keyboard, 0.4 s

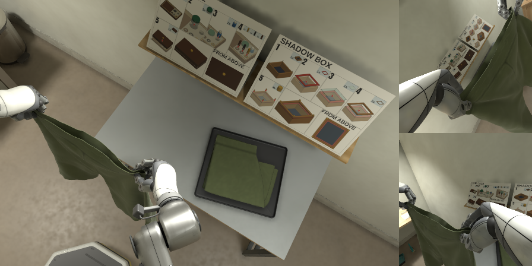R -91 893 198, -62 77 17, 26 0 96, 0, tips 18 48 131, 26 61 135, 6 59 135, -11 54 131. L -378 891 362, -10 98 14, -82 0 -57, 0, tips 18 -46 132, 18 -60 135, 6 -59 134, -11 -54 131. Base. Camera 2322, 7 94 34, 100 -8 0

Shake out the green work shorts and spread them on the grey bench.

R> d3 f2 w5 L> d3 f2 w5 B -2 0 0.0
